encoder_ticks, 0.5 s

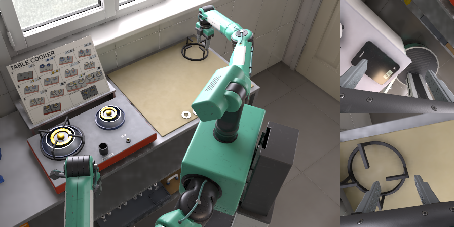R joints 85 85 -100 42 -79 79 -101, 381 -914 114, 1 0 -100, -84 54 -1, 64. L joints 100 70 -76 130 -72 105 -117, 406 309 322, 0 0 -100, 0 -100 0, 110. Torso joints 617. Base. Camera -18 764 1428, 22 -63 -75, -93 -36 3
3013,3010,908,2523,1155,2948,899,64,3186,2840,1179,3524,1226,3245,715,110,617,0,0,2048

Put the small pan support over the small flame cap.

2954,2987,895,2498,1208,2904,892,64,3186,2840,1179,3524,1226,3245,715,110,617,0,0,2048
